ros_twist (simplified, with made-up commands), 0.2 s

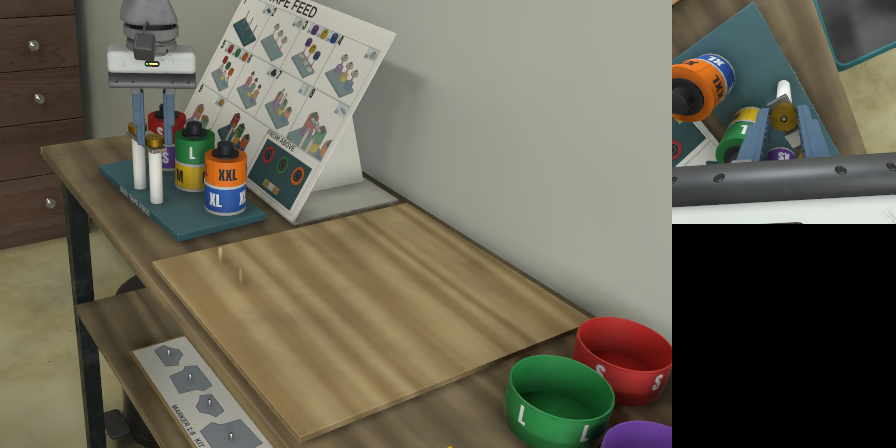R 396 -25 935, 0 0 -100, -93 36 0, 25. Camera 41 -984 1319, 51 73 -45, 84 -54 7

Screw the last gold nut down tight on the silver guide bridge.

twist: {linear: {x: 0.000, y: 0.000, z: 0.000}, angular: {x: 0.00, y: 0.00, z: -0.01}}
gripper: {position: 0.040}
